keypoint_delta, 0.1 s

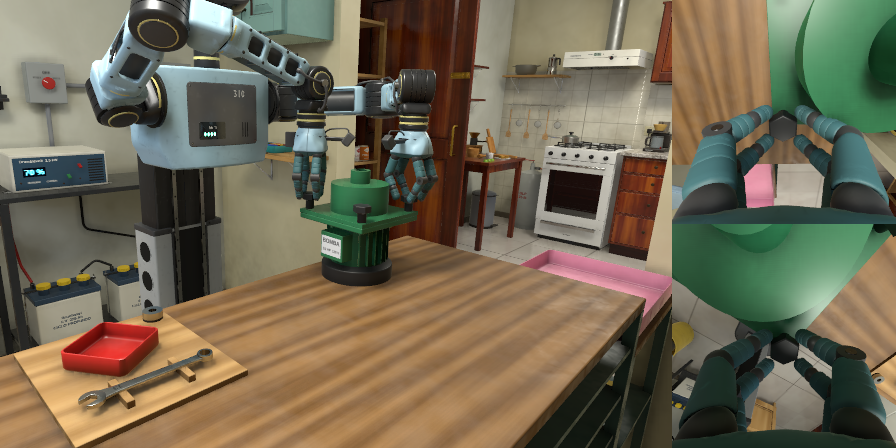R -50 190 994, 0 100 0, -13 0 -99, 23, tips 19 -19 131, 19 20 131, -19 19 131, -19 -19 131. L 161 190 994, 0 100 0, -70 0 72, 21, tips 19 18 131, 19 -19 131, -19 -19 131, -19 19 131. Base. Camera 1253, 1 25 97, 100 -3 0

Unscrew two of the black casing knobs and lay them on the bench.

R500500500499501493500501506t500505500i500494500m500495500r500505500 L501501500503499497496499505t500495500i500505500m500506500r500496500 B500500500
